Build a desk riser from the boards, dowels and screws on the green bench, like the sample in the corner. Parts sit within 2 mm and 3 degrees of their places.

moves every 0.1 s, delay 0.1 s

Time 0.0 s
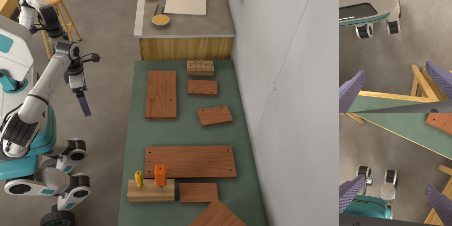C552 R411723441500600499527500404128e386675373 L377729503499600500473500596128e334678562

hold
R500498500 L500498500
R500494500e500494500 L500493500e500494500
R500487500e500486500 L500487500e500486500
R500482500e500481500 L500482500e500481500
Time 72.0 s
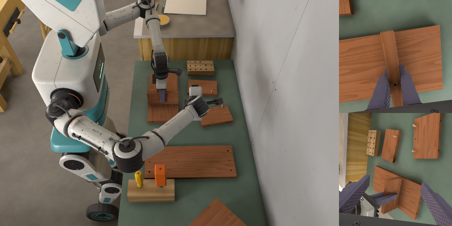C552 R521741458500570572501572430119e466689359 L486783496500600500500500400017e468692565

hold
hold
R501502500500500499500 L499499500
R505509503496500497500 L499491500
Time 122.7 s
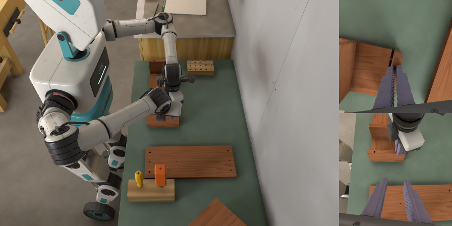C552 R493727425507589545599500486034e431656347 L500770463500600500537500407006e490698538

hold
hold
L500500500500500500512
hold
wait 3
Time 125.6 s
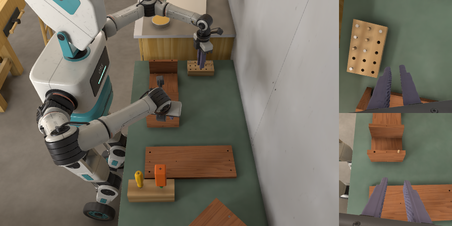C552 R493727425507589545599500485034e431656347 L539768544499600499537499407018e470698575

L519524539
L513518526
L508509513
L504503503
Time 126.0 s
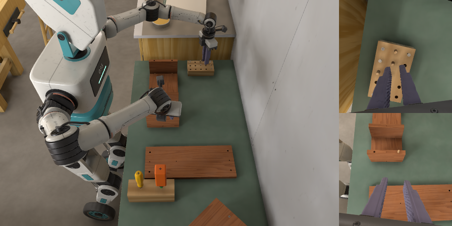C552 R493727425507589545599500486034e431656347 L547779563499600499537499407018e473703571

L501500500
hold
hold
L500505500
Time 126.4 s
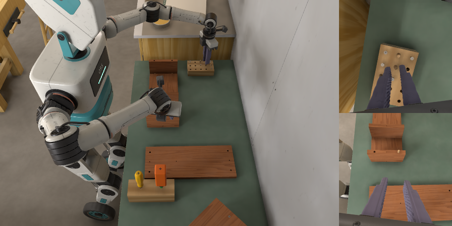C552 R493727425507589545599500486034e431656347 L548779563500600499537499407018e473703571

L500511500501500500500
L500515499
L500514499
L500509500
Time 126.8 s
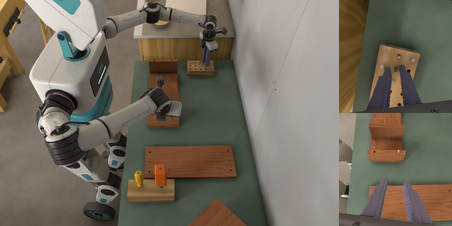C552 R493727425507589545599500486034e431656347 L548783563500600500537500407018e474704570

hold
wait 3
L500500500500500500482
hold
hold
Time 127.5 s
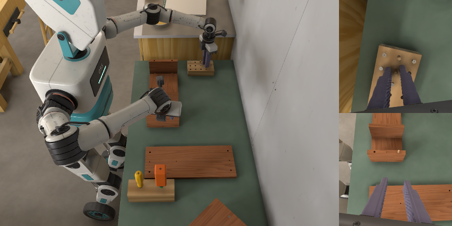C552 R493727425507589545599500486034e431656347 L548786563500600500537500407018e474705570

hold
hold
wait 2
L500496500
L500490500
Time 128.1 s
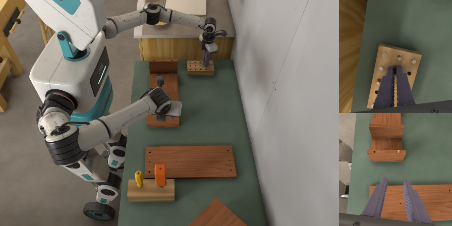C552 R493727425507589545599500486034e431656347 L548786563500600500537500407006e474705570

L500484500
L499480500
L494478499
L486477498
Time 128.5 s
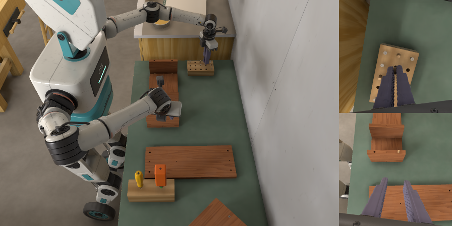C552 R493727425507589545599500486034e431656347 L548779563500600500536500407006e473703571

L471476497
L456475496
L445477495
L440482494
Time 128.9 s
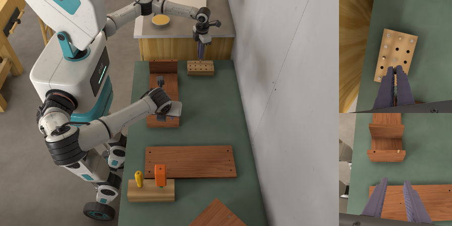C552 R493727425507589545599500486034e431656347 L533767561501600501536500407006e457698586

L437490494
L436496494
L435499494
L435500494
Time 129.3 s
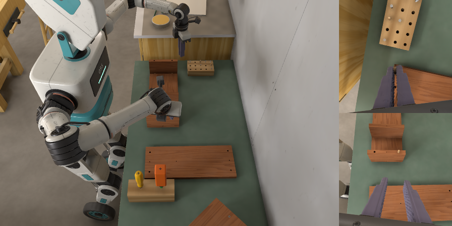C552 R493727425507589545599500486034e431656347 L509763559501600501537500407006e441697594

L436501494e449502510
Re499502499 L439501494e449505506
L451501495
L466501496
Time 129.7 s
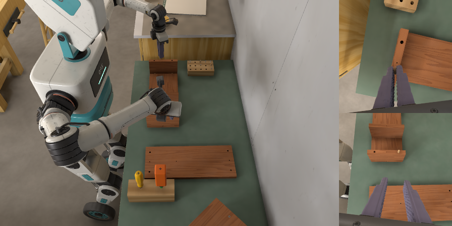C552 R493727425507589545599500486034e431657347 L478763557502600501537500407006e414699599

L481501498
hold
hold
hold
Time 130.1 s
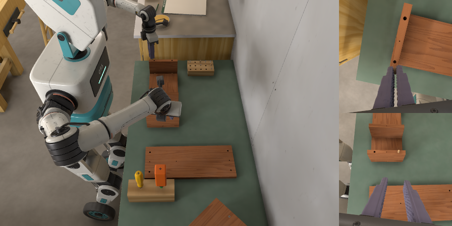C552 R493727425507589545599500485034e431657347 L471763556500600501537500407006e410699599

L505503502
L510505504
L507506503
L502505501
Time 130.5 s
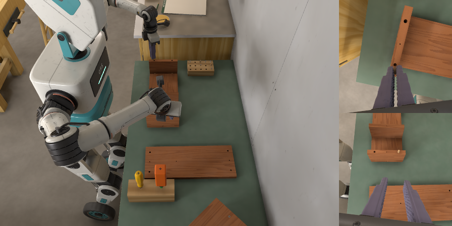C552 R493727425507589545599500486034e431657347 L474765557500600500537500407006e412698599

L500506500
L500507500
L500505500
L500503500
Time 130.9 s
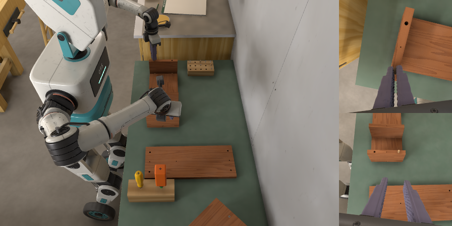C552 R493727425507589545599500486034e431657347 L474767557500600501537501407006e412698599

hold
hold
L500510500
L500517500
L500517500
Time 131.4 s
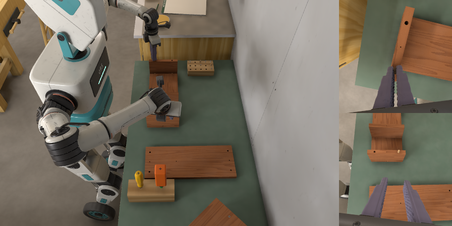C552 R493727425507589545599500486034e431657347 L474768557500600501537501407006e412698599

L500516500
L500514500
L500511500
L500506500
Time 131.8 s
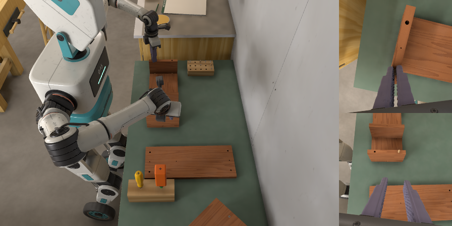C552 R492727425507589545599500486034e431657347 L474770557501600501537501407006e412698599

L500502500
L500501500
hold
hold
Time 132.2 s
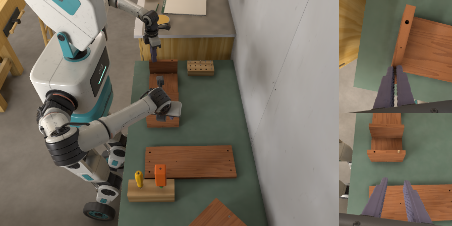C552 R493727425507589545599500485034e431657347 L474770557500600501537500407006e412698599

hold
L500501500499500500512
L500501500
L500501500500500500500
hold
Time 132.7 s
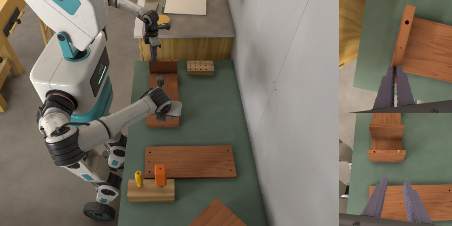C552 R493727425507589545599500486034e431657347 L474770557500600500536500407010e412698599

hold
L500497501
L500491501
L501485500
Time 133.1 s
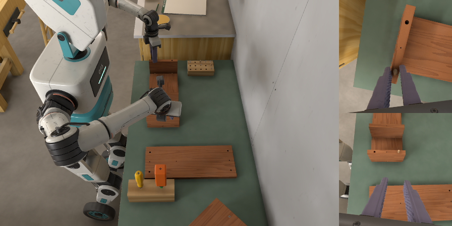C552 R493727425507589545599500486034e431657347 L474770557500600500536500407018e412698599

L505482500
L518485503
L532490507
L549495510
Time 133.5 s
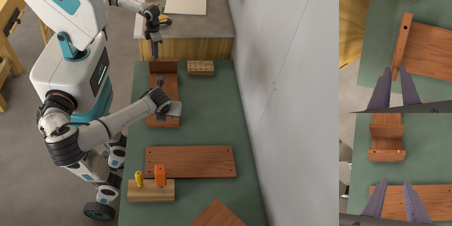C552 R493727425507589545599500486034e431657347 L479762558500600500537500407018e418698599

L560499513
L565501513
Re500500500 L565503513e550497485
L563510513
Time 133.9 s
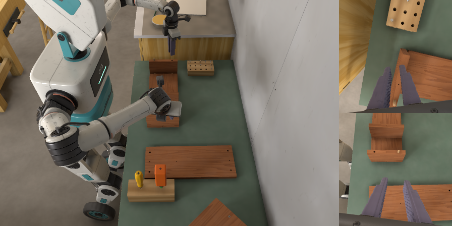C552 R493727425507589545599500485034e431657347 L502762563499600499536500407018e435698596

L562517514
L556528513
L550534511
L537531508
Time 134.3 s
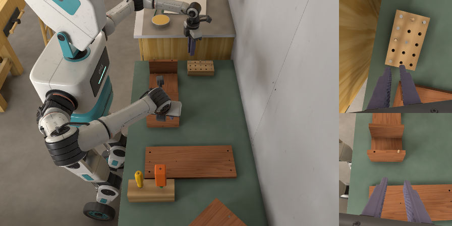C552 R493727425507589545599500485034e431656347 L529769568499600499537500407018e456698586

L524522506
L512511504
L504504502
hold
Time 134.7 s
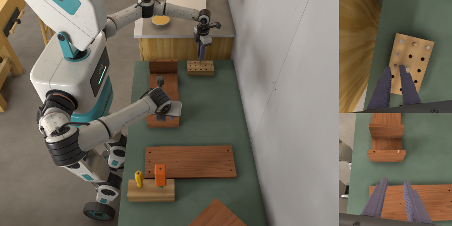C552 R493727425507589545599500486034e431656347 L540779570499600500537500407018e466702578

hold
L500507500
L500513500
L501515500
